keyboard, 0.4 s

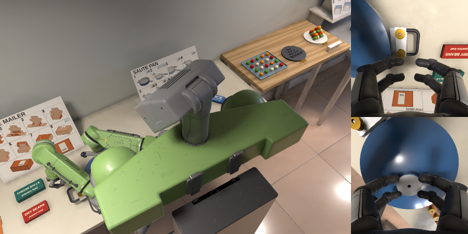R -359 1124 630, 0 100 0, -4 0 100, 35, tips 18 -27 131, 18 25 130, -18 24 130, -18 -25 131. L -532 1100 559, -2 100 4, -84 0 -54, 21, tips 18 19 130, 18 -18 130, -18 -17 130, -18 18 130. Base. Camera 2041, -3 77 64, 100 3 0

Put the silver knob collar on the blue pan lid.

R> f14 x15
